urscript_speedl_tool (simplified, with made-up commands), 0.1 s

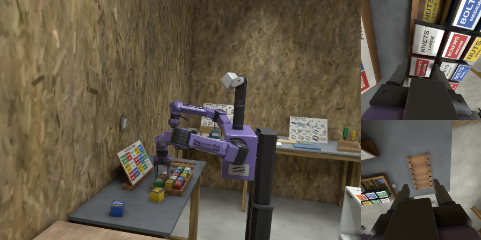R -20 463 2155, 0 100 0, 23 0 97, 64. L -74 615 1712, 5 100 -2, 97 -5 -22, 65. Base. Camera 682, 1 16 99, 100 -5 0

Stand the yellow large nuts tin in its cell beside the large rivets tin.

right: speedl(in_tool([0.000, 0.000, 0.000, 0.00, 0.00, 0.00]), a=5)
right: rq_move(82)
left: speedl(in_tool([0.007, 0.003, -0.062, 0.00, 0.00, 0.00]), a=5)
left: rq_move(101)
set_base([0.000, 0.000, 0.00])
